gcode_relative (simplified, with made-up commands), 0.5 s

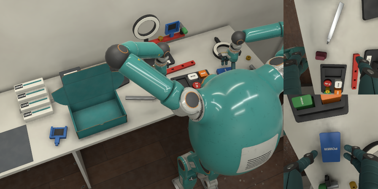R 339 -244 50, -1 1 -100, 98 -20 -1, 67, tips 0 -43 145, 12 42 147, -12 41 147. L 343 197 136, 1 0 -100, 99 -11 1, 126, tips 0 75 145, 12 -74 147, -12 -74 146. Base. Camera -480 643 1307, 54 -23 -81, -39 -92 0

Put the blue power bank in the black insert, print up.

T1 G91 G1 X0.3 Y0.1 Z-21.5 A0.0 B0.0 C0.0 S50.6
T1 M100 (thumb) 0.0 12.3 0.0
T1 M100 (index) 0.0 -12.4 -0.1
T1 M100 (middle) 0.0 -12.4 0.0
